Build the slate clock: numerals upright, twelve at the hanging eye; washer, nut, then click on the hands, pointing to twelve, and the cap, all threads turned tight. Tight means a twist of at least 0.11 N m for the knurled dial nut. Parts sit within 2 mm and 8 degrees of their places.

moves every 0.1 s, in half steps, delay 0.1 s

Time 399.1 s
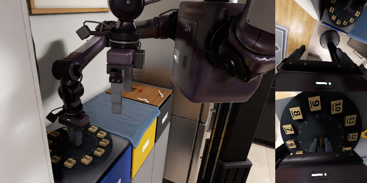C524 R449632413500600500412500547023e473537478 L496559363500600500515500599110e538477302

R502498502500518500500
R502498502500550500500e502506498
R502500502500570500500e499496496
R502500502500576500500
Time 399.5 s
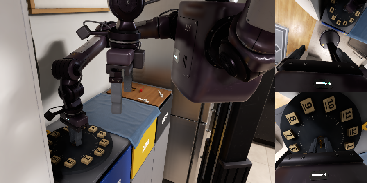C524 R449632413500600500432500573023e473537478 L496559363500600500515500599110e538477302

R502498502500578500500
R502498502500578500500e502512498
R502500502500558500500
R502498502500526500500
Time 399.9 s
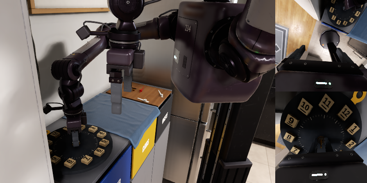C524 R449632413500600500479500598023e473539478 L496559363500600500515500599110e538478302

hold
hold
R502500502500500500511
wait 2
R502498502
